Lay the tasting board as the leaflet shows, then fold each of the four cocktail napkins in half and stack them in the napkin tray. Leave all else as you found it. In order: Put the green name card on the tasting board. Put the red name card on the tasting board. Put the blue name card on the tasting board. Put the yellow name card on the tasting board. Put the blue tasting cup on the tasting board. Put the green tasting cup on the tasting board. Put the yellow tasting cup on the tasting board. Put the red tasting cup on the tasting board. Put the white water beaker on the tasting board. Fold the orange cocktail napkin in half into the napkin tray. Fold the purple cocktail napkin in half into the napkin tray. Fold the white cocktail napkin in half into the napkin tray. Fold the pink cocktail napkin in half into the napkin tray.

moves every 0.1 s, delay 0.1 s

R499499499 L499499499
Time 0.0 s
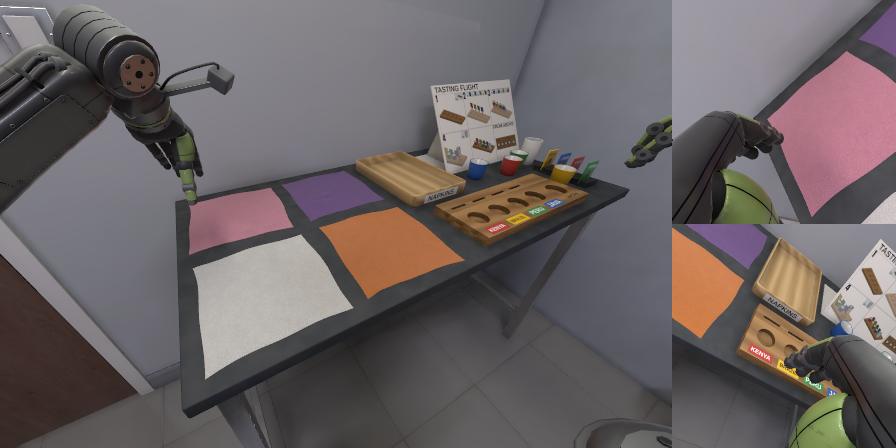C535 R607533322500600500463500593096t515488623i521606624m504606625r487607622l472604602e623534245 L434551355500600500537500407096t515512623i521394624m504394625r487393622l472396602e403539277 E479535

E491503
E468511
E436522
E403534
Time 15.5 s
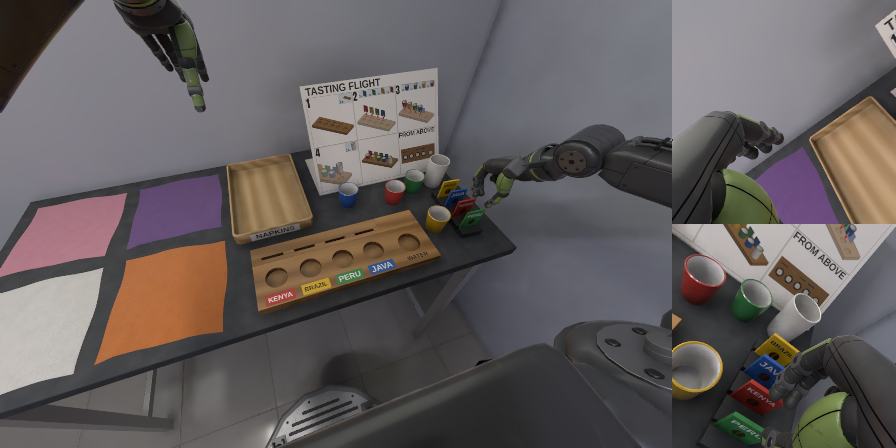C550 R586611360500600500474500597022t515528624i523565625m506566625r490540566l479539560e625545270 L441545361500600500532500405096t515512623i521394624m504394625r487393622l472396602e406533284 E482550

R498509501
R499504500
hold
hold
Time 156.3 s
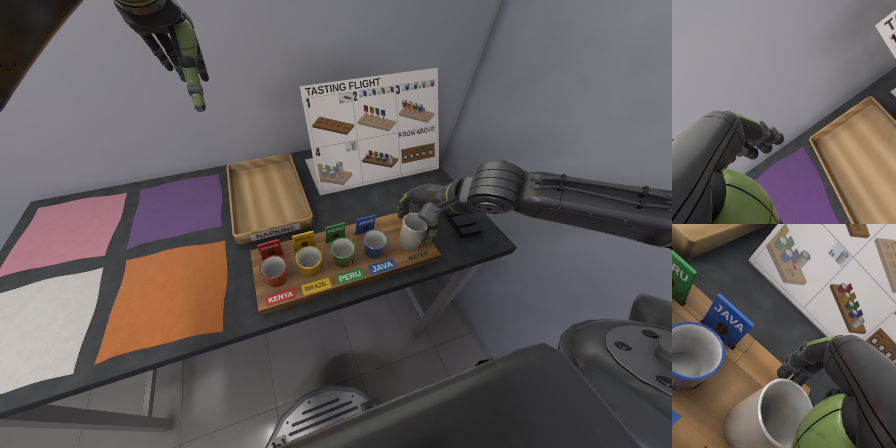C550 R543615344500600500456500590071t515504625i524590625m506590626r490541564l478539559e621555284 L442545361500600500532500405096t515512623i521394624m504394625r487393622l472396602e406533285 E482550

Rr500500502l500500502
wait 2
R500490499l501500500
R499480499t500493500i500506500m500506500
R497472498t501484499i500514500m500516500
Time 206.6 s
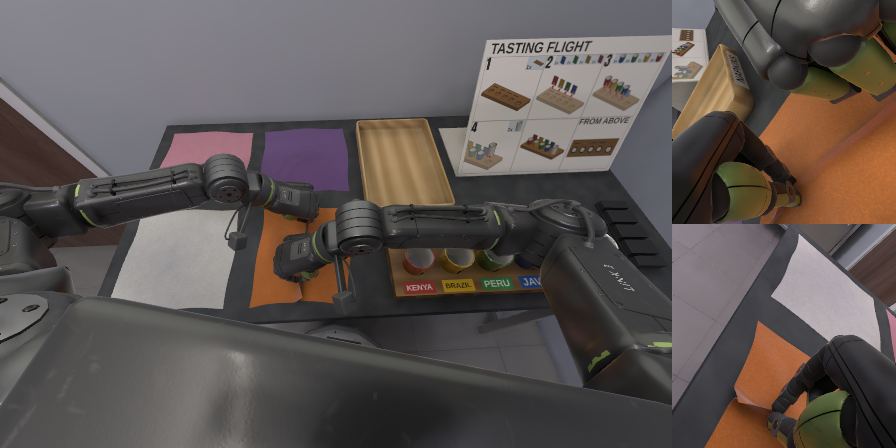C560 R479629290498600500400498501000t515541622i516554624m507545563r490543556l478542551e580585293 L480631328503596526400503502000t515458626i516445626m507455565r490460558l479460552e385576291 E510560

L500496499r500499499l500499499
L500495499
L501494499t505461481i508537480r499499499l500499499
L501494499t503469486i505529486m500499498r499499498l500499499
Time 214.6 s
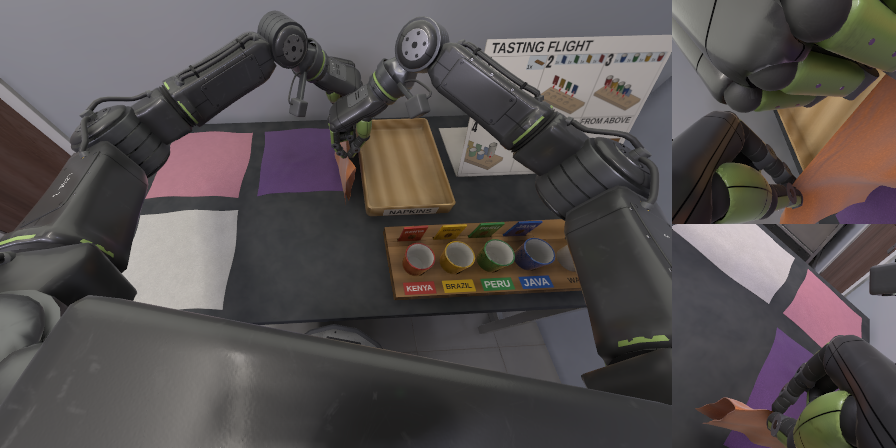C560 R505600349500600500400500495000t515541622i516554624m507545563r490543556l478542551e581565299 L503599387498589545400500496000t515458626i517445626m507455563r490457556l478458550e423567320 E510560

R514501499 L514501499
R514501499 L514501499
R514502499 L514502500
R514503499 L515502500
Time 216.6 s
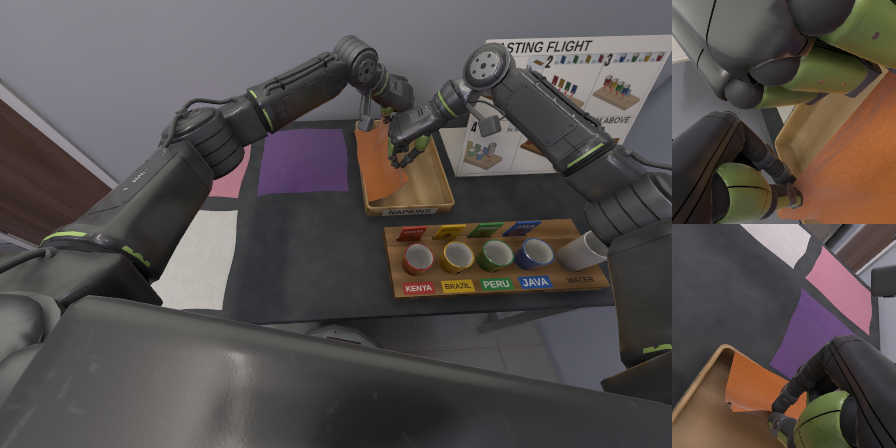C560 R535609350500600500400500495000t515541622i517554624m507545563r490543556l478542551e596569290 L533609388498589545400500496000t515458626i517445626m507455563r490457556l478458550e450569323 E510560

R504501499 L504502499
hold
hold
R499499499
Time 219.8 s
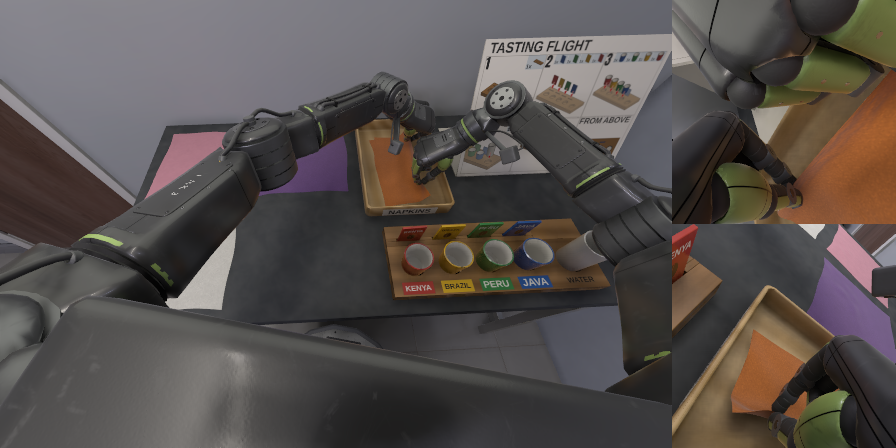C560 R551625351499600500400500495000t515541622i517554624m507545563r490543556l478542551e600574285 L549625389498589545400500496000t515458626i517445626m507455563r490457556l478458550e472570318 E510560

R503506499 L502505499
R502505499 L501504498
R501503499 L500503498
hold
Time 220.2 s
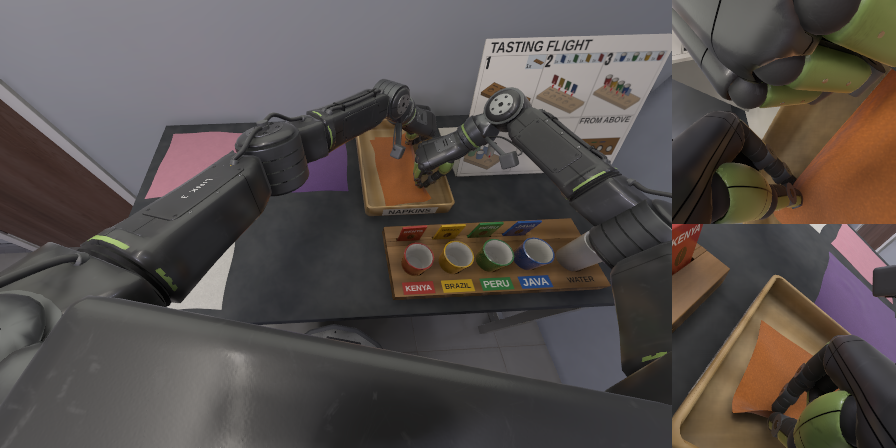C560 R552628351500600500400500495000t515541622i517554624m507545563r490543556l478542551e600576285 L551628389498589545400500496000t515458626i517445626m507455563r490457556l478458550e476570316 E510560

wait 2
Rt505530484i506471483m500500501 Lt502477492i503520492m500500501r500501501l500500501
Rt503515494i503485493m500499505r500500503l501498502 Lt501491496i501509496m500501505r500502503l501502502
Rt501496500i500502500m500499510r500496506l500499504 Lt501506499i500496499m500502508r500503508l501503505
Rt500489502i498509502m500500506r500498505l500498505 Lt500511498i499491499m500501509r500501505l501502508
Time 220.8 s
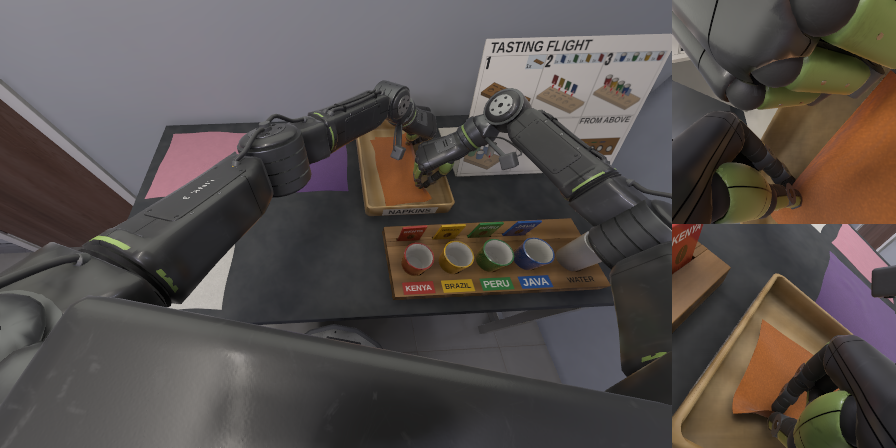C560 R553628351500600500400500495000t515541622i517554624m507544566r490543558l479540552e600576285 L551628389498589545400500496000t515459626i516445626m507456566r490458558l478459552e476570316 E510560

Rt500488502i498510502m500500503 Lt500512498i499491499r500501503
Rm499500502r500500502l500500502 Lt500508499m500501503r500500502
Rt500497501i500502500r500500502l501500502 Lt500503500i500498500m500500502
Rm500500502r500500502 Lr500500502
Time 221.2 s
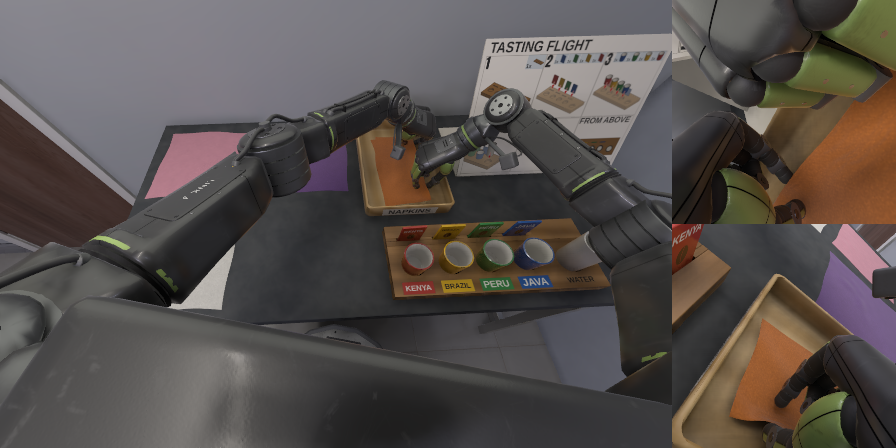C560 R553628351500600500400500495009t515530624i515564626m506544572r490541562l478540557e600576285 L551628390498589545400500496009t515470624i515437625m507457573r490460563l479461559e476570316 E510560

Rt500501500m500500502r500500502l501500502 Lr500500502
Rr500500502l500500502 Lr500500502
hold
Rr500500501
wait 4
L498498497
L497498497
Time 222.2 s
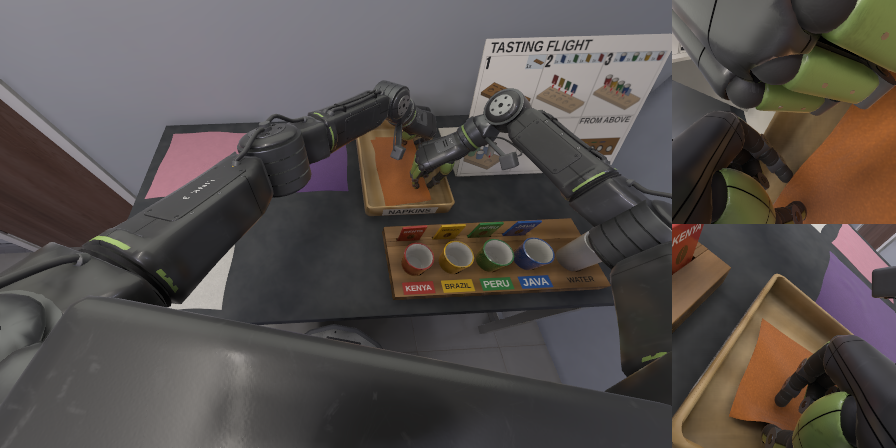C560 R553628351500600500400500495008t515530624i516563625m506544574r490541566l478539559e600576285 L551628389498589545400500496009t515470624i516436625m507456574r490460566l479461559e475570316 E510560

hold
hold
hold
R499494498 L499493498
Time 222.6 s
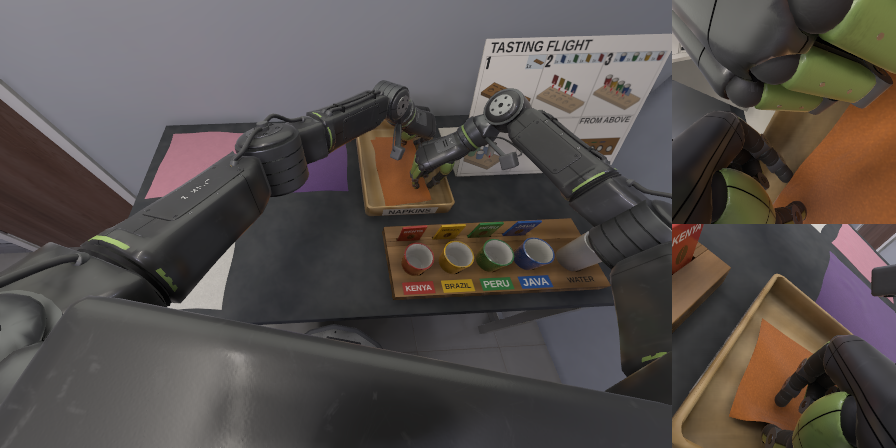C560 R553628351500600500400500495008t515530624i516563625m506544574r490541566l478539559e600576285 L550628389498589545400500496009t515470624i516436625m507456574r490460566l479461559e475570316 E510560

R499488498 L499487498
R498482499 L497482498e493488505
R496480500t500494500i499506500 L495479498t500507500i499493500
R492480500t500482500i499518500 L491479499t500519500i499481500
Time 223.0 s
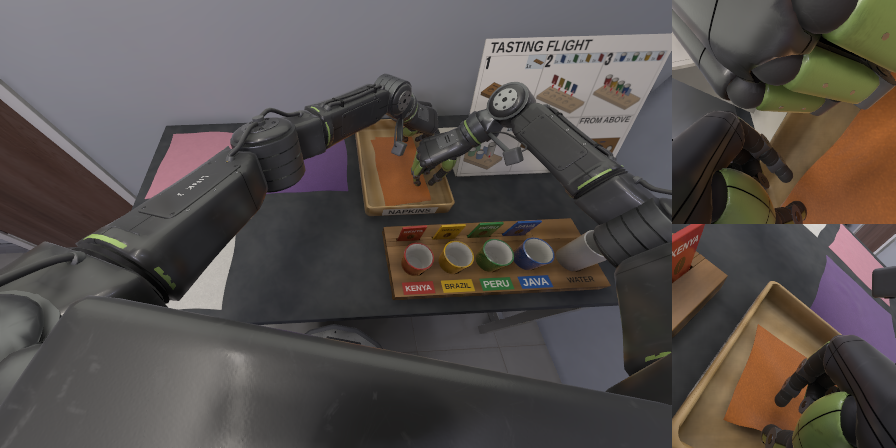C560 R552623351500600501400500495008t515530624i516563625m506544574r490541566l478539559e601573285 L550623389498589546400500496009t515470624i516436625m507456574r490460566l479461559e471566319 E510560

R489481500t500478500i499522500 L488482499t500522500i499478500
R486482500 L485482500t500516500i500485500
R484483500 L484483500
R484483501 L483483501
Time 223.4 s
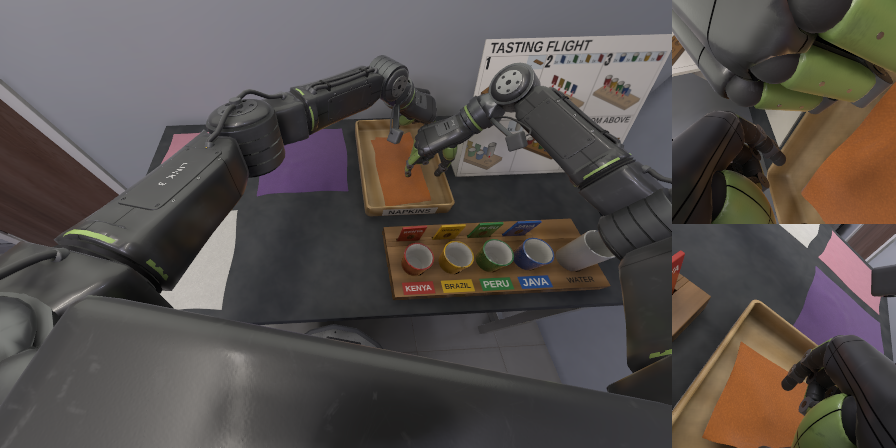C560 R548615351500600500400500495041t515509625i515585625m506544574r490541566l478539559e599570287 L545615390498589545400500496042t515492624i515414625m507456574r490460566l479461559e463563322 E510560

R485484501 L484483500
R486486500 L486485500
R488487500 L488487500
R491490500 L491490500
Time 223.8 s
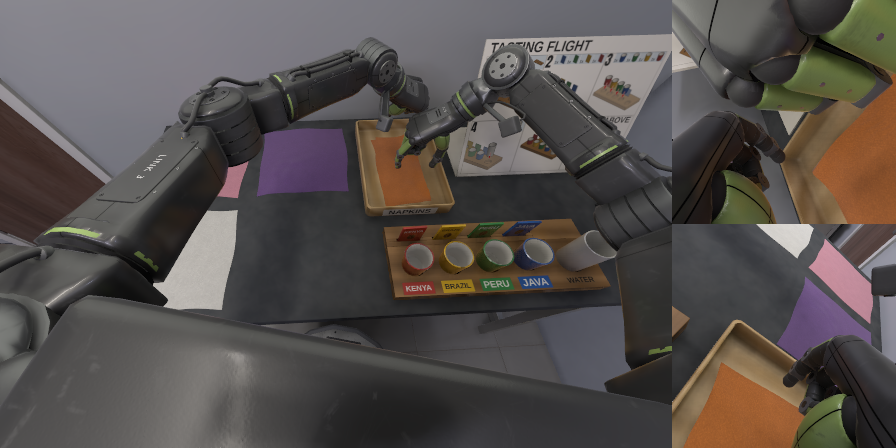C560 R542609352500600500400500495043t515507625i515586625m506544574r490541566l478539559e597568290 L540609391498589546400500496043t515493624i515414625m507456574r490460566l479461559e456561324 E510560

R494493499 L493493500
R496496499
hold
L499498498
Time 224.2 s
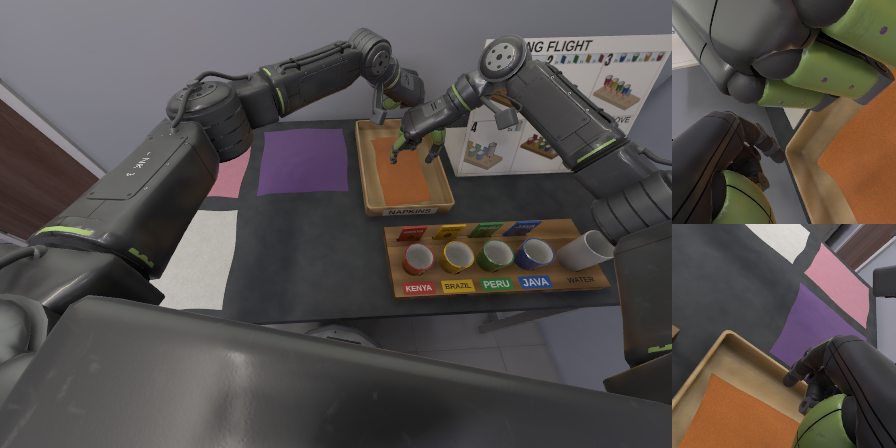C560 R540607352500600500400500495043t515507625i515586625m506544574r490541566l478539559e597568290 L537606391498589545400500496043t515493624i515414625m507456574r490460566l479461559e455560324 E510560

hold
R498499499t500498500i500502500 L497499499t500501500i500498500
R491499499 L491500499
R482500500 L482500500
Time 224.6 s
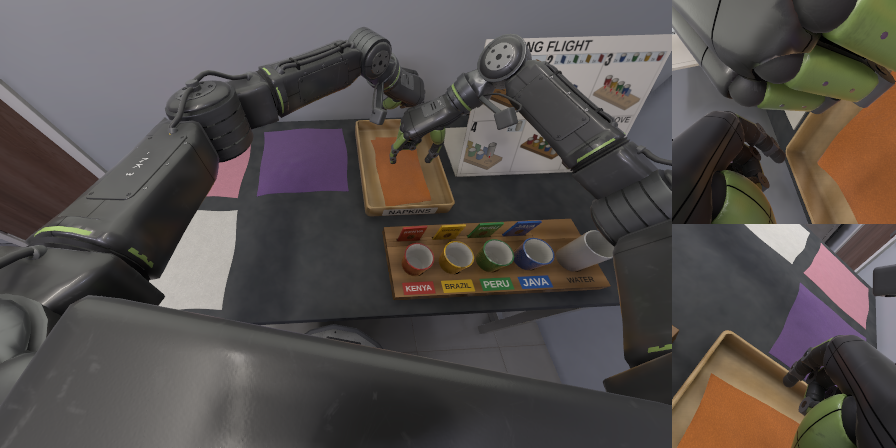C560 R539607352500600500400500495044t515506625i515587625m506544574r490541566l478539559e596568291 L537606391498589545400500496044t515494624i515413625m507456574r490460566l479461559e453560324 E510560

R472501501e485499510 L472500501
R466501502e481497513 L465501502
R464500502 L464501502e472500500
R464501501 L464501502
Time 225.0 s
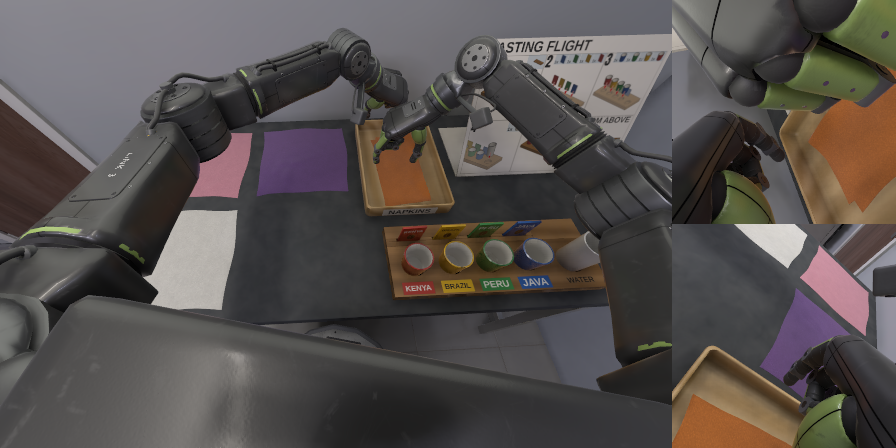C560 R527607353500600500400500495046t515505624i515588625m506544574r490541566l478539559e589567295 L525607392498589546400500495045t515494624i515412625m507456574r490460566l479461559e441561324 E510560

R465502501500500500500 L465501502
R465502501 L465502502
R466502501 L465503502
R467503502 L466503503
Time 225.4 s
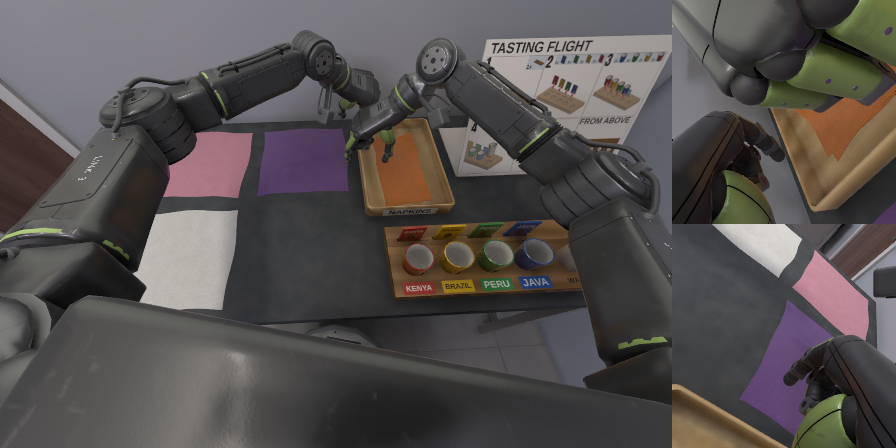C560 R511609354500600500400500495046t515505624i515588625m506544574r490541566l478539559e579568299 L509608394498589546400500496045t515494624i515412625m507456574r490460566l479461559e429563322 E510560

R467506502502500500500 L467505503
R468508501505500501500 L468508503
R468510500507500502500 L468510504500500499500e482504493
R469512500507500501500e483504502 L468512504
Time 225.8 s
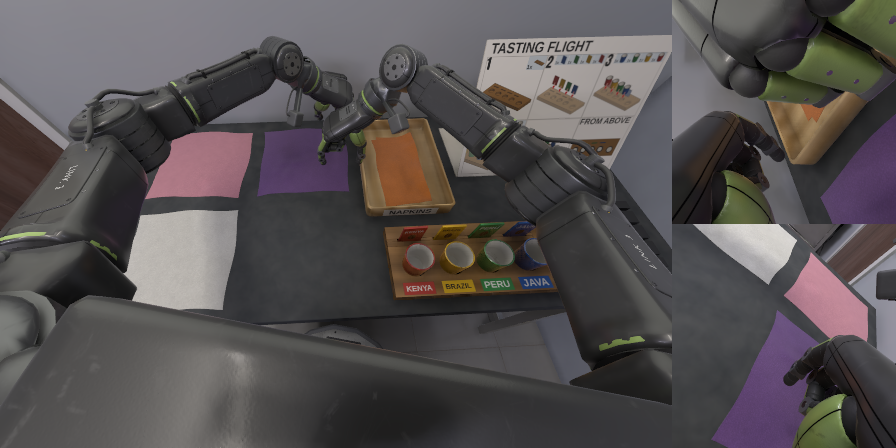C560 R497612356499600504400499495046t515505624i515588625m506544574r490541566l478539559e570570301 L495612395498589545400500496045t515494624i515412625m507456574r490460566l479461559e419565319 E510560

R470514501508500501500 L468514505
R471513501508500502500 L470513505500500499500
R474512500507500502500 L474512504
R478510501506500501500 L478509504
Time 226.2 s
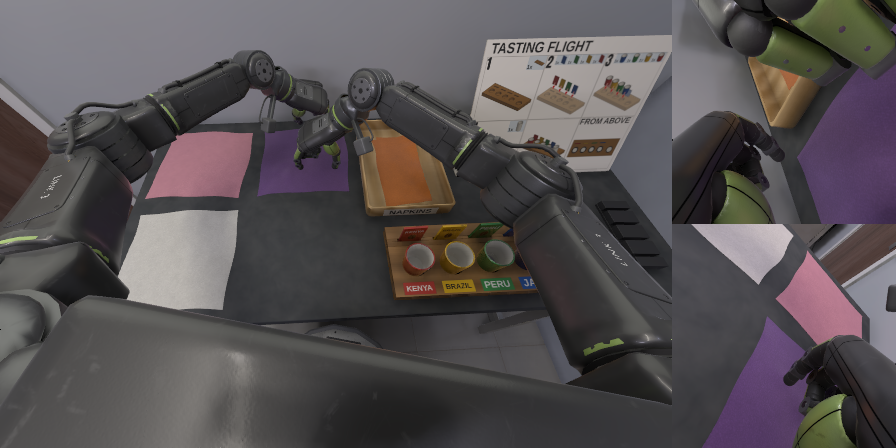C560 R483618357497599515400498495046t515505624i515588625m506544574r490541566l478539559e562573302 L481618398500589545400502496045t515494624i515412625m507456574r490460566l479461559e414568316 E510560

R484507500504500501500 L484507502
R489505499503500501500e491498502 L489504501501500500500
R495502499 L495502499
hold
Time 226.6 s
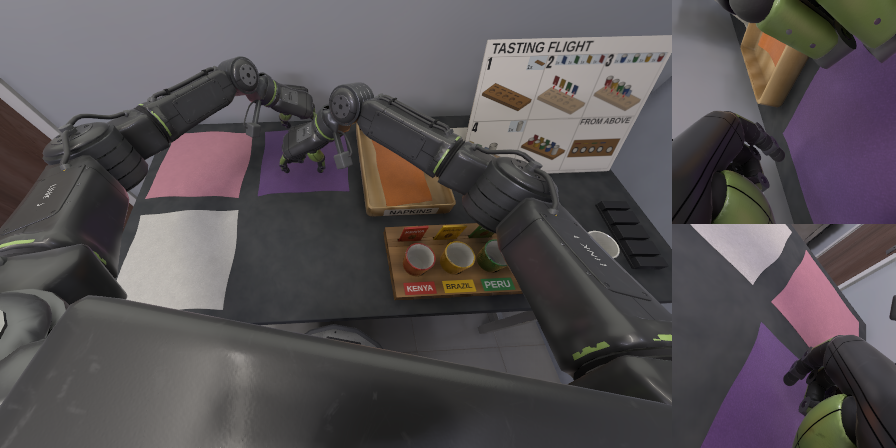C560 R476622358497598520400498495046t515505625i515588625m506544574r490541566l478539559e559573302 L474621399500589546400502496045t515494624i515412625m507456574r490460566l479461559e412570315 E510560

hold
hold
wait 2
L502498499
R502499499 L504498499
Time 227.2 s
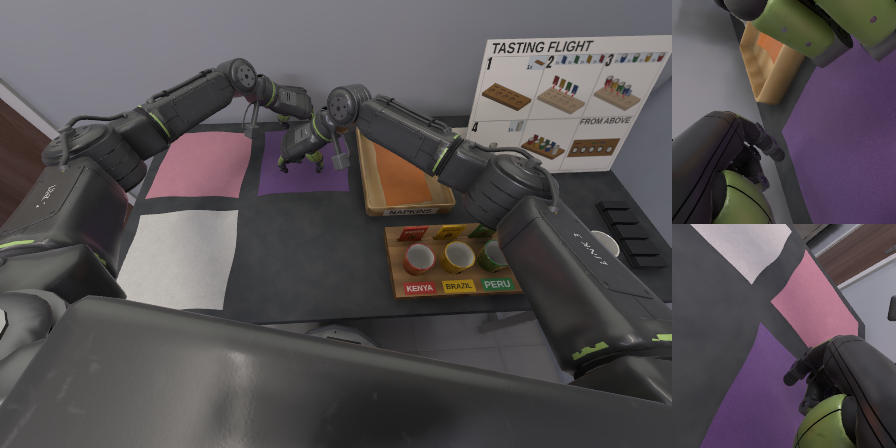C560 R476622358496598521400497495046t515505625i515588625m506544574r490541566l478539559e559573302 L474621400500589546400502496045t515494624i515412625m507456574r490460566l479461559e412570315 E510560

R503499499
hold
hold
hold
R500500498 L501500499
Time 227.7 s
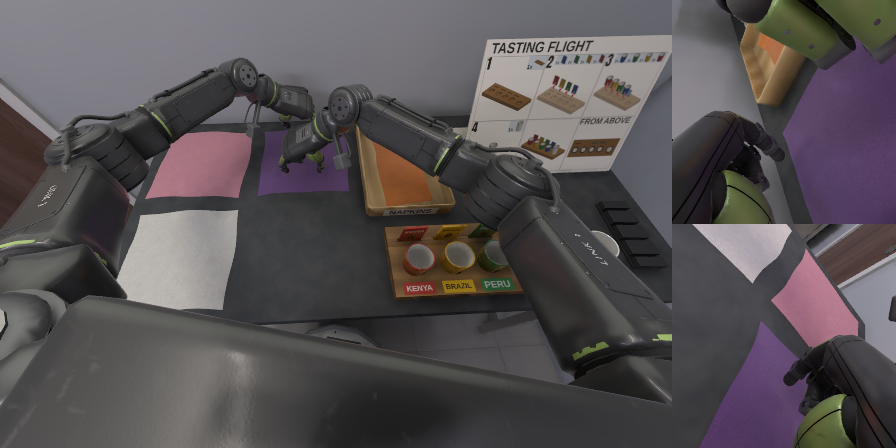C560 R477622358496598520400497495046t515505624i515588625m506544574r490541566l478539559e559573302 L475621400500589546400502496045t515494624i515412625m507456574r490460566l479461559e413570315 E510560

R500502499e498497501 L501503499
R501505499e498496501 L501505499
R502506500e497498501 L501506500
R501507500e497500500 L501507500
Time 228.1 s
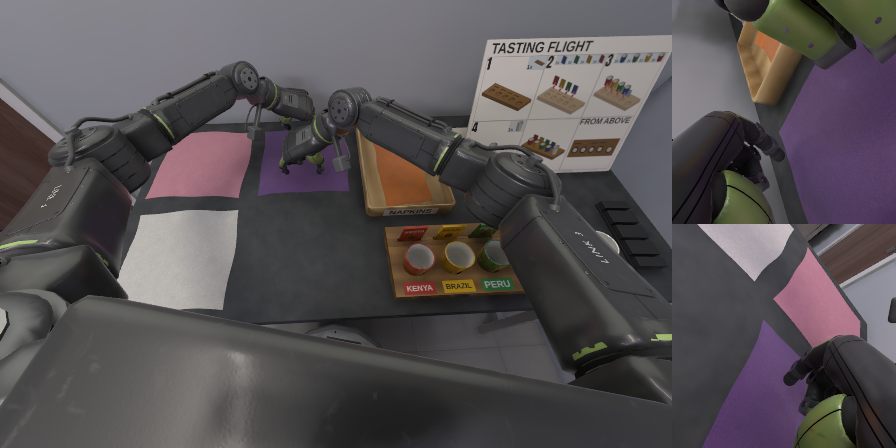C560 R477624358496598521400497495046t515505625i515588625m506544574r490541566l478539559e559572303 L475624400500589546400502496045t515494624i515412625m507456574r490460566l479461559e414571315 E510560

R501507499e496500501 L501508499
R501506499e496499501 L501506499
R501506500e496500500 L501506499
R501507500e496502499 L501507499
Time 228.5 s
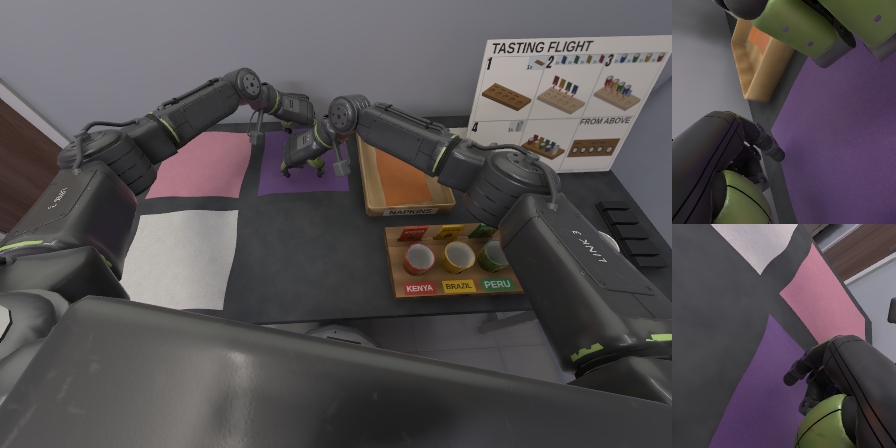C560 R477628358496598520400497495046t515505625i515588625m506544574r490541566l478539559e558571303 L475628400500589546400502496045t515494624i515412625m507456574r490460566l479461559e415573315 E510560

R501507499 L501506499
R501506499 L501505499
R501505498 L501505498
R501503498 L501503498
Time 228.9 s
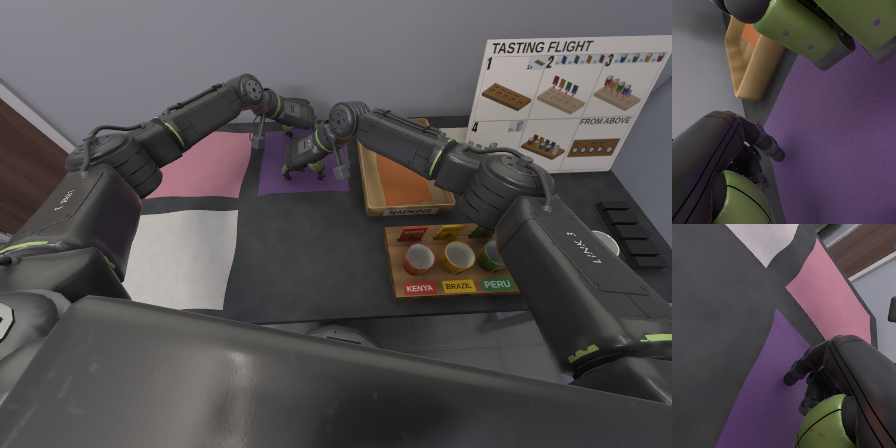C560 R477631359496598520400497495046t515505624i515588625m506544574r490541566l478539559e557573302 L475631400500589546400502496045t515494624i515412625m507456574r490460566l479461559e416575315 E510560

R501501499 L501501499
R501501499
hold
L500500499
hold
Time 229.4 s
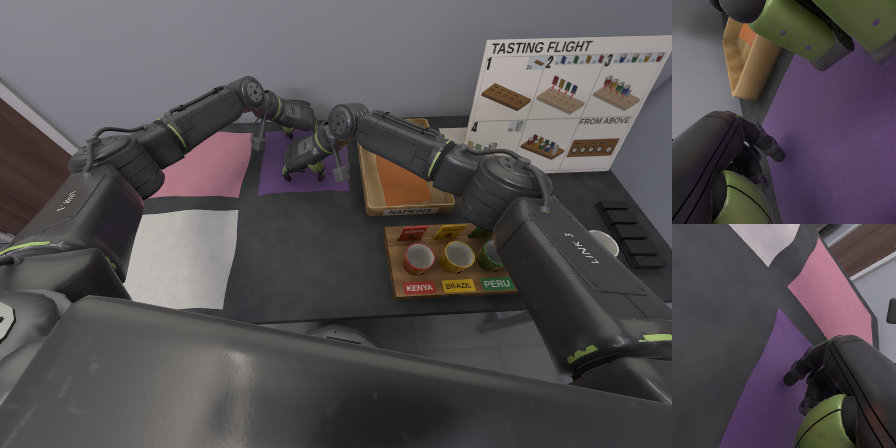C560 R477631359497598521400498495046t515505624i515588625m506544574r490541566l478539559e557573303 L475631401500589546400502496045t514494624i515412625m507456574r490460566l479461559e416575316 E510560

hold
Rt501500500 L500501499
Lt501499500
hold
Rt501501500i501499500 Li500501500
Rt501506500i501494500m500500499l501500499 L501502499t501494500i501506500m500500499
Rt501514500i501487500m500500497r500500497l501500498 Lt501487500i501513500m500500497r500500497l500500498
Rt502526498i502476498l501500497 Lt502476498i502522498
Rt500502500i499504500m500500501r500500501l500500501 L501501499t501498500i499497500m500500501r500500501l500500501
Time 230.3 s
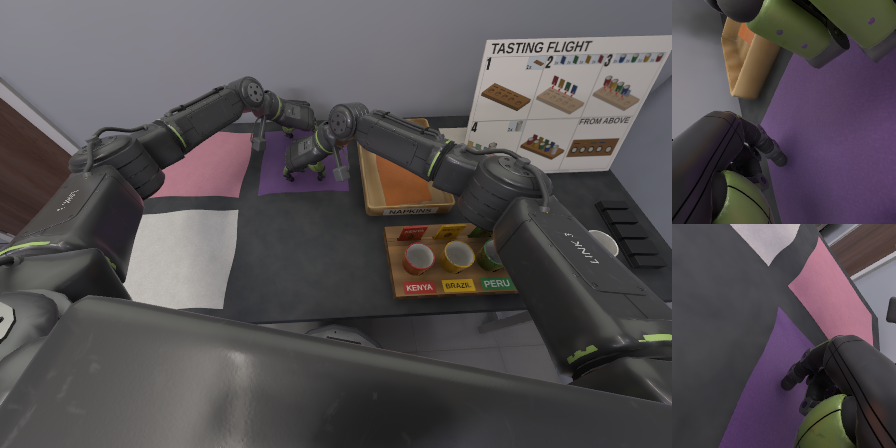C560 R477631359497598521400498495032t514513624i516574625m506544572r490541564l479539558e557573303 L475631401499589546400502496031t513486624i516425625m507456572r490460564l479461558e416575316 E510560

Rt501497500i499510500r500500502 L501501499499501499500t502503500i499492500r500500502
Rt501491500 L501501498t502509501i499486501
Rt501492500r500500501 Lt502509501i500496500r500500501
Rt501492500 Lt503509501
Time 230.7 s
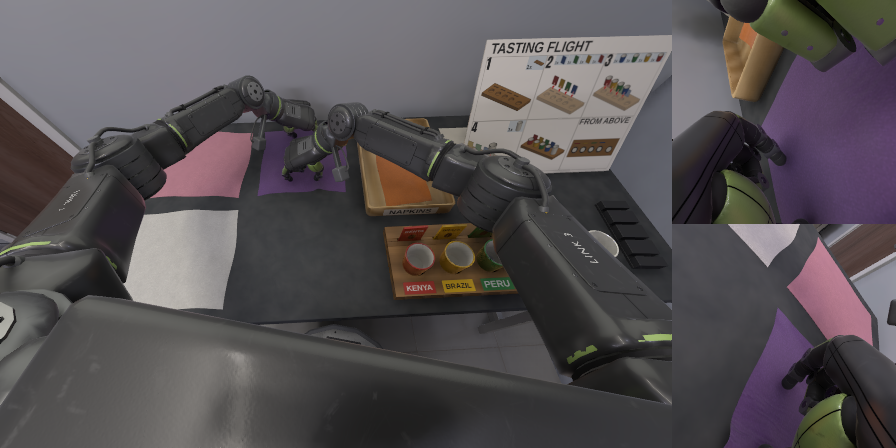C560 R476631359496598521400498495036t514513624i515584625m506544574r490541566l479539559e557573303 L475631401501589546400502497035t513485624i515416626m507456574r490460566l479461560e417575316 E510560

Rt501493500 Lt503509501i500501500
Rt502493500 Lt504509500i500501500
Rt502496500i500498500 Lt502499500i500502500
Lt502490499i500509499m500500498r500500498l500500498
